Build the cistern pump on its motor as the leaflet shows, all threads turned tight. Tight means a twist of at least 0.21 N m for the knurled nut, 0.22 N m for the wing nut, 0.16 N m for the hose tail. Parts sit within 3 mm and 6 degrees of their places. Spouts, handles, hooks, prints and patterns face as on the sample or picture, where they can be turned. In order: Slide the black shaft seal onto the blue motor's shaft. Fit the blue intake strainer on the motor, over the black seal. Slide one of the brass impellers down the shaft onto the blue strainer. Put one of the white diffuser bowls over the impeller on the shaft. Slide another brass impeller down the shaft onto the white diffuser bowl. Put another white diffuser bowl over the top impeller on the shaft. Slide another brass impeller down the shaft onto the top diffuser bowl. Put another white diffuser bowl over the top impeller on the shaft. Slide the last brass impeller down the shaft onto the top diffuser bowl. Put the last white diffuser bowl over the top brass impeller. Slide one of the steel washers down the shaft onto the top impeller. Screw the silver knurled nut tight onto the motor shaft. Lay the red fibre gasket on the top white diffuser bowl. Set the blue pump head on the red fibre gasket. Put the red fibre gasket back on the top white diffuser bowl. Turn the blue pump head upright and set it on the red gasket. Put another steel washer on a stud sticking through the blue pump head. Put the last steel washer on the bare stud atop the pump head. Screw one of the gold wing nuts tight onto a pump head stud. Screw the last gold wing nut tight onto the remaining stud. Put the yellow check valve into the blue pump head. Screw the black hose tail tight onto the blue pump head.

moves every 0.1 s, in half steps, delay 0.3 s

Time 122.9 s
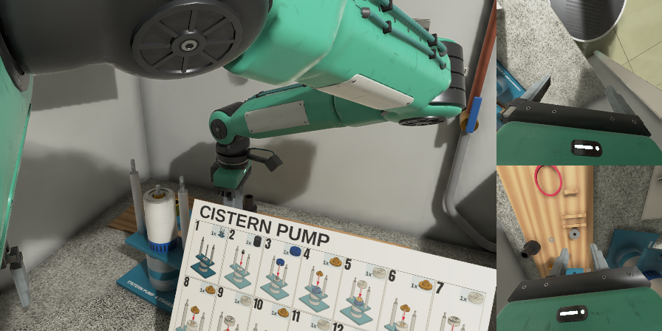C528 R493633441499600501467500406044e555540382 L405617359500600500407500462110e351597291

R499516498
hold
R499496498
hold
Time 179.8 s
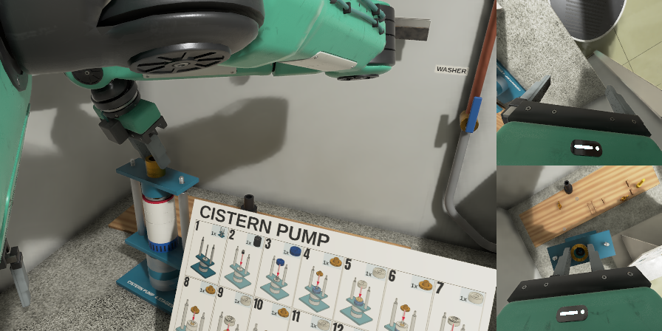C528 R461579414524591532578501438033e540527400 L405617360500600500407500462110e351597291

R519538542495502504500
R523562554493502504500
R524578564492500507500
R518584564491498510500
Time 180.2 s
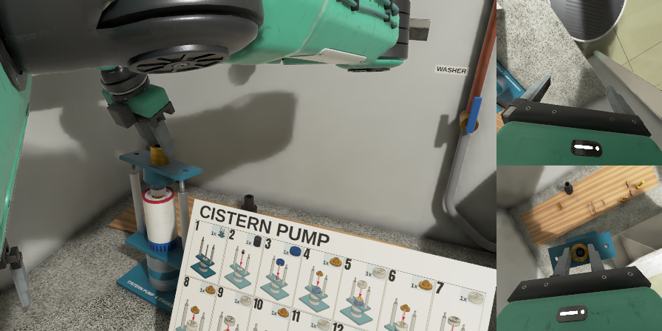C528 R463580419522593529578501437034e544525398 L405617359500600500407500462110e351596291

R507590557489496510500e497518497
R492600551487496513500e482526504
R484606546486492513500
R478610535486490513500
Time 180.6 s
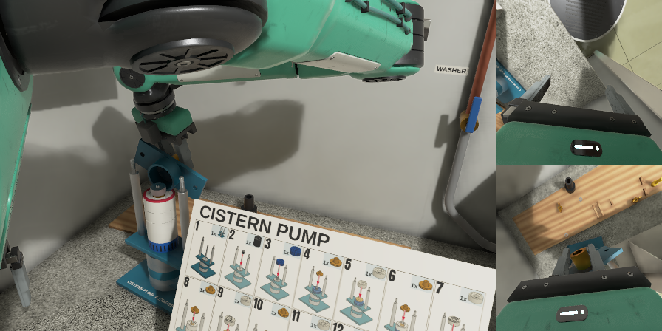C528 R467595431517596522579500438034e546527396 L405617359500600500407500462110e351596291

R480586522489492510500
R490540508
R496508499501498502500
hold
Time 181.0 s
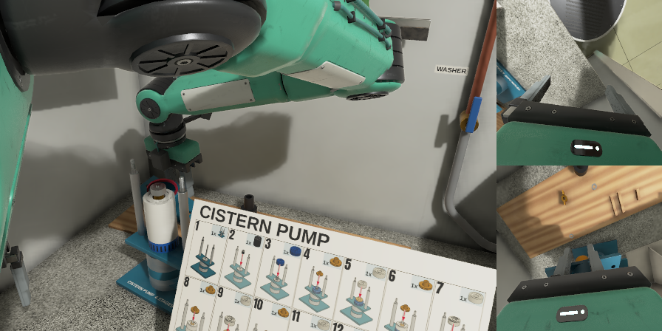C528 R464617441508599512582500442032e541534397 L404617360500600500407500462110e351597291

hold
R499498498
hold
hold
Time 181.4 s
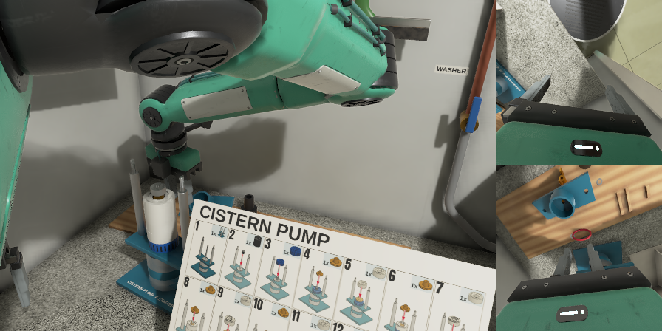C528 R463620442506599511582501443032e539536397 L405617359500600500407500462110e351597291

hold
R500506500498502501540
R503516501496506501540
R504534507493510504533
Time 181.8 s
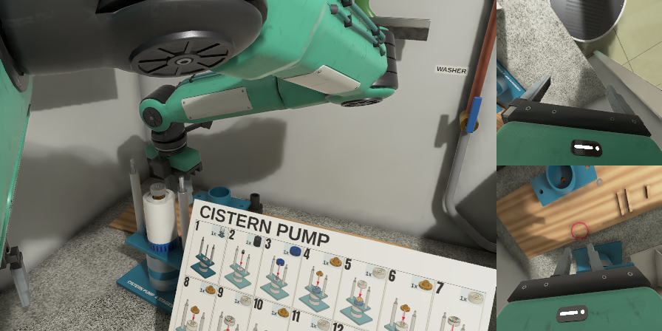C528 R463620442506599511582501443032e540536397 L405617359500600500407500462110e351597291

R508550510492512507500
R508562510492514507500
R509566508492512507500
R506560504496508506500
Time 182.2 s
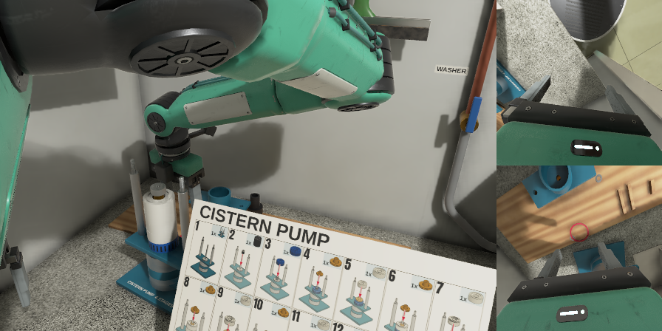C528 R464627444503600506579501438073e538539396 L404617359500600500407500462110e351597291

R503552501497506503500
R500536500
R499522498
R499508498
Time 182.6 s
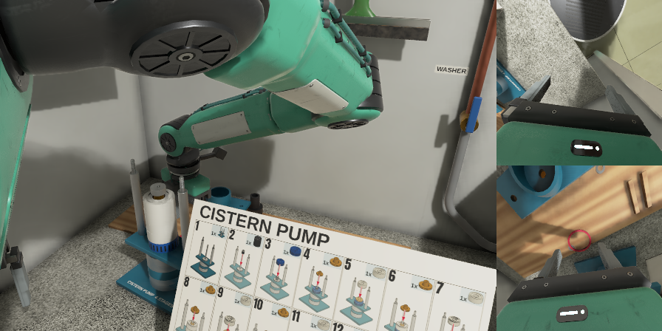C528 R466639446500600501574501433073e535544396 L405617360500600500407500462110e351597291

hold
R499498498
hold
hold
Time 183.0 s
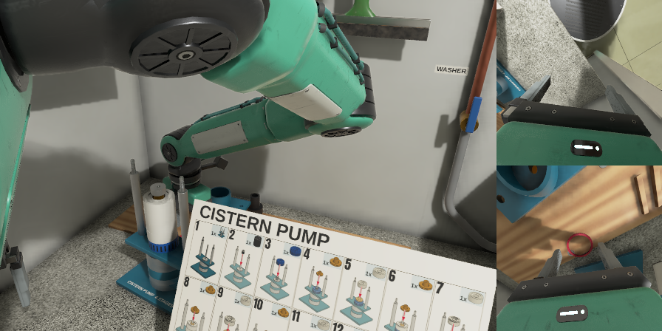C528 R466644446500600501574501433073e533547395 L405617359500600500407500462110e351597291

R499504496
R499512496
R501520496
R501522496
R499518496
R499510498
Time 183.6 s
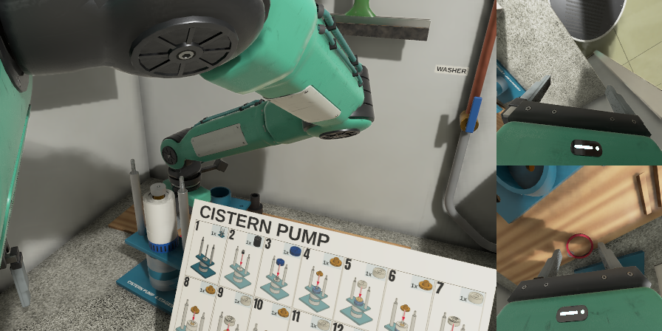C528 R466646446500600501574501433073e532548395 L405617359500600500407500462110e351597291

R499504498
hold
hold
R499502498502500499481
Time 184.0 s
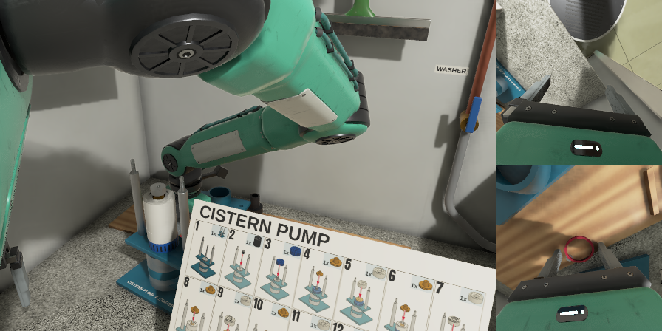C528 R466649446499600501574501433073e531550395 L405617359500600500407500462110e351597291

hold
hold
hold
R499500498
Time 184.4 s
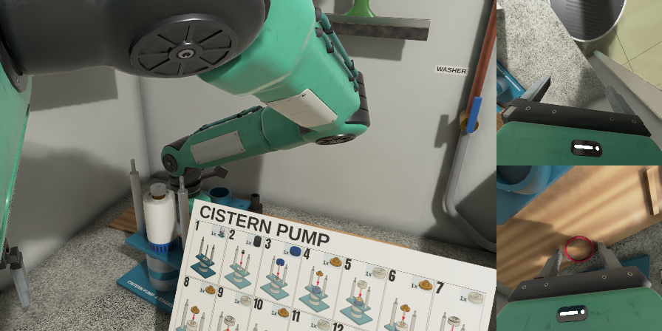C528 R466649446500600501574501433061e531550395 L405617359500600500407500462110e351597291

R499490498
R499476498
R499452498
R498432494e522466507
R495420487500498500500e526460508
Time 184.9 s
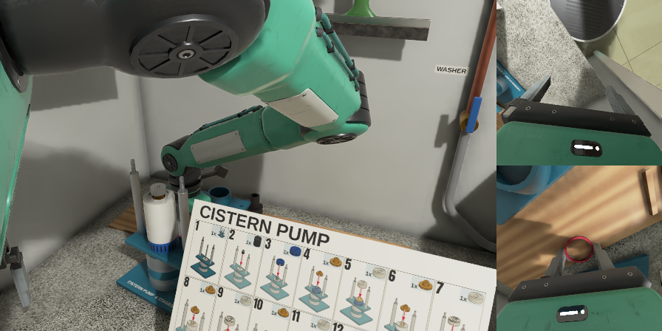C528 R466648446500600501574501433056e531550395 L404617360500600500407500462110e351597291

R493416479500496500500
R492410469498494501500
R491402463498494501500
R493400460500494500500
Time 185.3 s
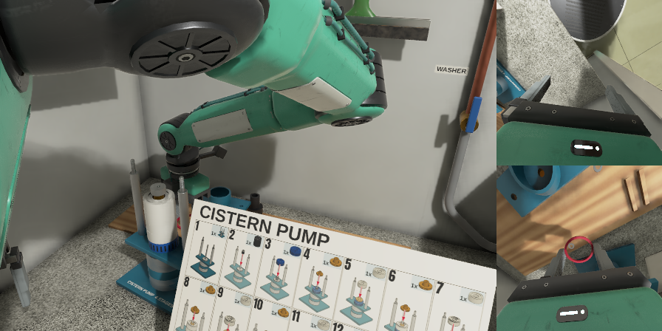C528 R465634444500600502575501433056e536543396 L405617359500600500407500462110e351597291

R490400459500494500500
R489402455500494500500
R488404453498494501500
R486408446497492499500e515466501
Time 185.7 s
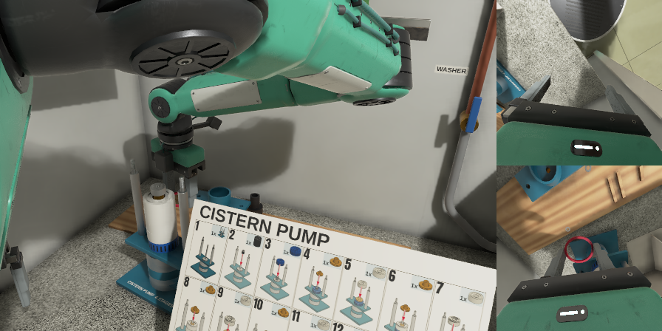C528 R464614436499600502577502437056e544535395 L405617359500600500407500462110e351597291

R486416439499490498500e511468502
R484428436500490500500
R488444439498492501500
R489470451498494501500
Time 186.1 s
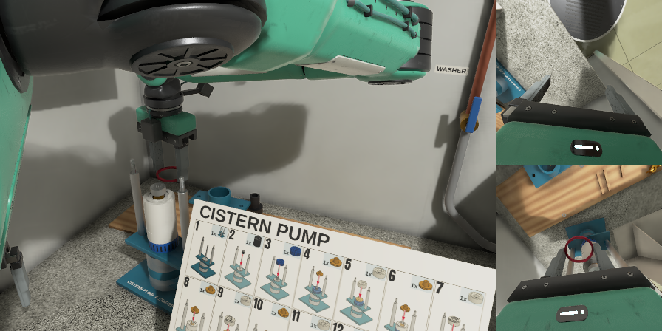C528 R462595426499600501581501441056e549528394 L405617359500600500407500462110e351597291

R492494465500496500500
R494518477500496500500
R495532485
R497532492
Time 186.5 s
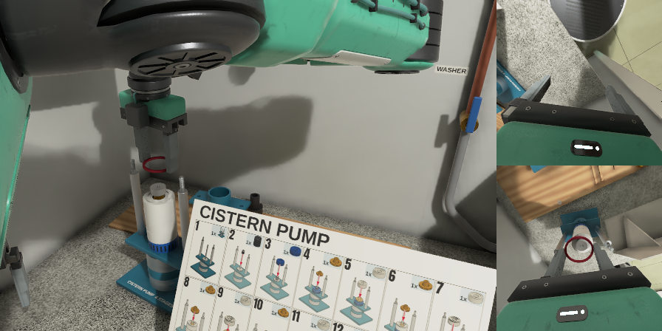C528 R460585414499600501584502445056e551524393 L405617359500600500407500462110e351597291

R499520496
R499508498
hold
hold
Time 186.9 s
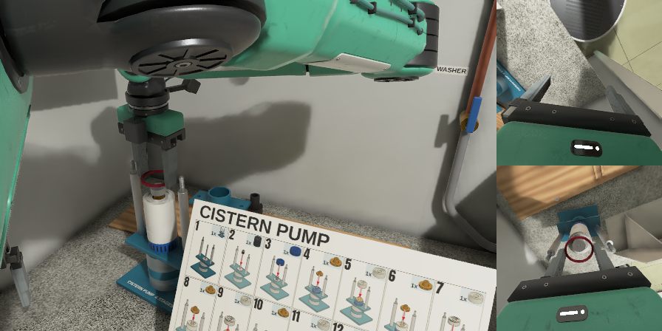C528 R459591412499600501584501447056e550526393 L405617359500600500407500462110e351597291

hold
R497508497499500498500
R497518497
R497526497
R499528496
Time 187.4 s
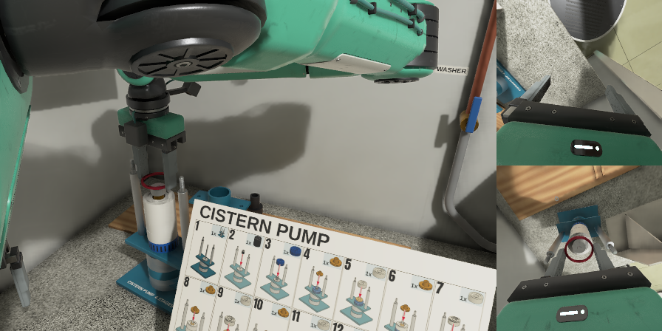C528 R459592412499600501585501447056e550527393 L405617359500600500407500462110e351597291

R499522496
R499516496
hold
hold
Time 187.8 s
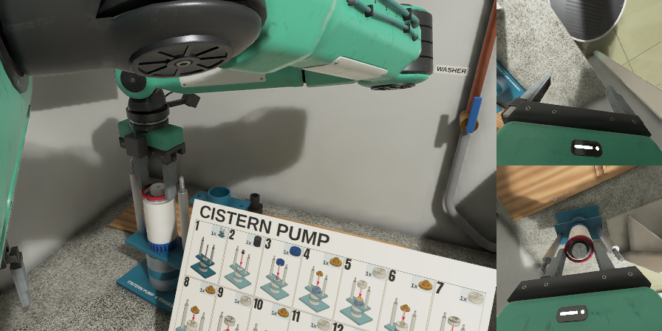C528 R459598412500600500584500447056e549529393 L404617359500600500407500462110e351597291

R499502498
hold
R499500498500500500509
hold
hold
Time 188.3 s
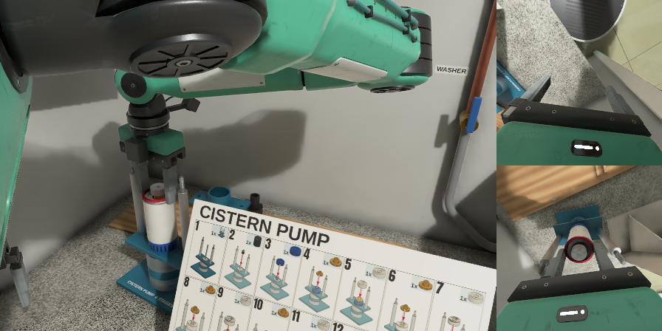C528 R459599412500600500585500447056e549530393 L404617359500600500407500462110e351597291

hold
hold
R499486496
R499470498
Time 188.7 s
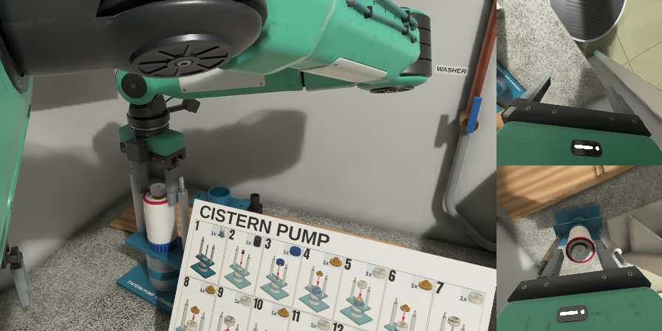C528 R459600412500600500585500447065e549530393 L405617360500600500407500462110e351597291

R497450499
R497438499
R501448504502500499500
R503468509504500499500
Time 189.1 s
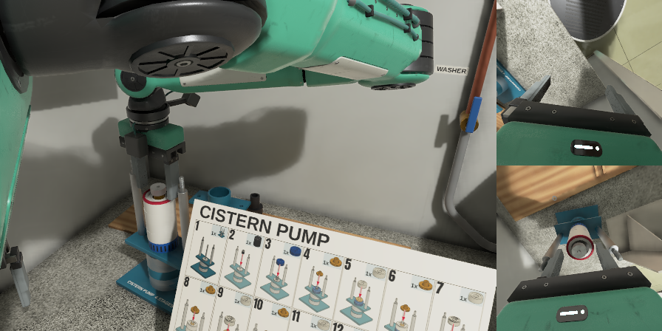C528 R459596412500600500585500447065e549529393 L405617359500600500407500462110e351597291

R508496525509498495500
R516520541514496491500
R521538556519494487500
R525546566523494486500e489508506
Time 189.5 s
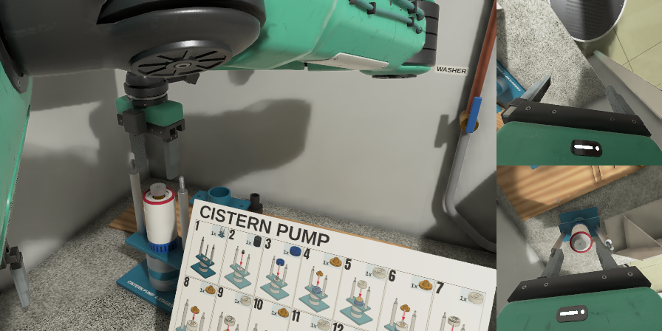C528 R460587415501600504585501447065e550526394 L405617359500600500407500462110e351597291

R526548569525494487500e487508506
R526546571527494487511
R526546571527494487500
R525546572525494487500
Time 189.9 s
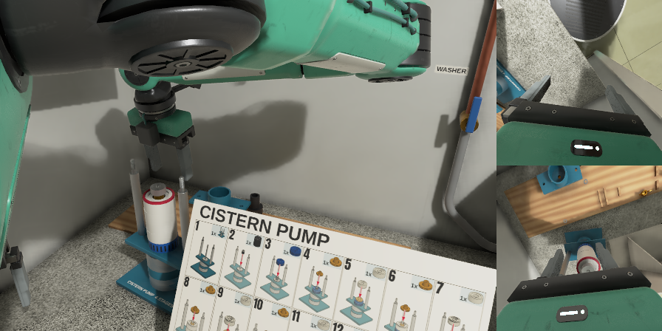C528 R464596427509598517587501450065e548527394 L405617360500600500407500462110e351597291

R525548572527494487500
R526546571527494487500
R526546571527494487500
R525544572528494488500
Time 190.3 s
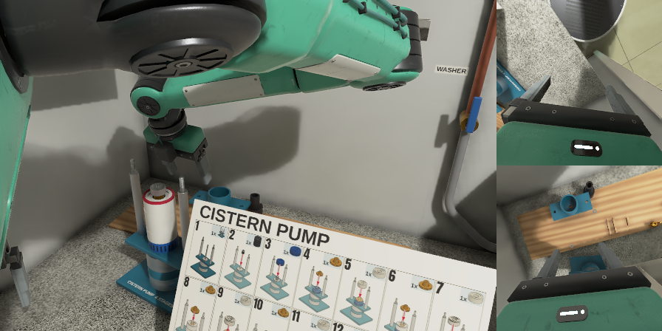C528 R470606443517592535589501454076e546530395 L405617359500600500407500462110e351597291

R524546570528492488500
R524546570526492489500
R523544566526494489500
R521538561524496490500
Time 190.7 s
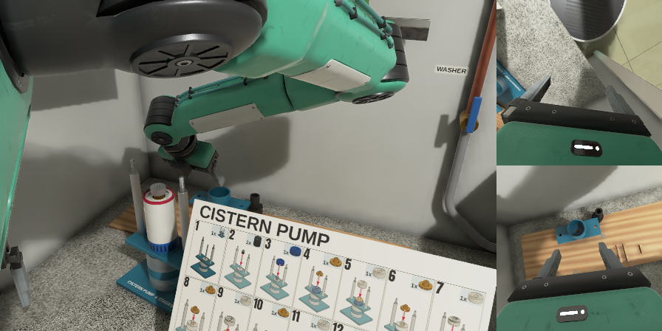C528 R475616459523582553591501458076e542535396 L405617359500600500407500462110e351597291

R516528545519496494500
R510518528511496496500
R504508511506498498500
hold
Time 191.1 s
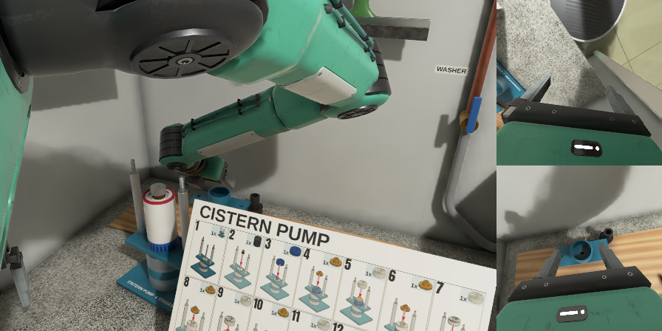C528 R480625473526570567593501462076e537540397 L405617359500600500407500462110e351597291

hold
R499496498
R499498498
R499506498
R499516496
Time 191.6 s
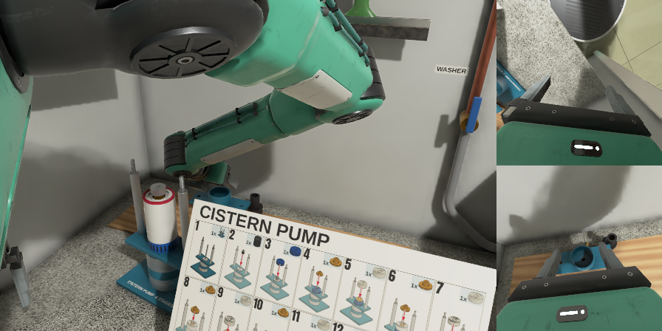C528 R481627476526567570593501464076e535542397 L405617359500600500407500462110e351597291

R499524496
R499528496
R501530496e482512502
R501526496
